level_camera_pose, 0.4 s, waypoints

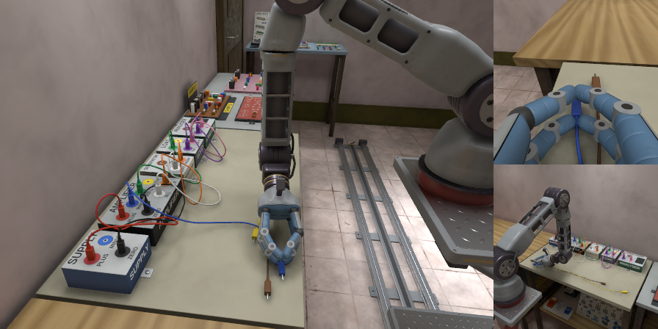R 79 485 482, 2 43 -90, -100 0 -2, 0, tips 18 -5 147, 18 5 148, -18 9 146, -18 -8 147. Base. Camera 514, 1 49 87, 100 -2 0
R520621370502543410400500498000t500500500i500500500m500500500r500500500 B500500500

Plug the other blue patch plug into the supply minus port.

R520618370502543410400500498001t500535473i500452457m500454463r500546461 B500499500
